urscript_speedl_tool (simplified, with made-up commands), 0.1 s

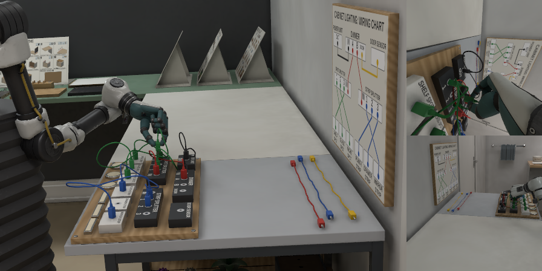R -156 442 1639, 14 61 -78, 98 0 18, 2, tips 16 34 124, 16 58 125, 6 44 64, -10 42 58, -21 42 52. Base. Camera 1363, -1 25 97, 100 6 0

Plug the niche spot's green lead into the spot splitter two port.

speedl(in_tool([0.035, -0.001, 0.033, 0.00, 0.00, 0.00]), a=5)
rq_move(255)
set_thumb([0.000, 0.000, 0.000])
set_index([0.000, 0.000, 0.000])
set_middle([0.000, -0.005, 0.011])
set_ring([0.000, 0.000, 0.000])
set_little([0.000, 0.000, 0.000])
set_base([0.000, 0.000, 0.00])
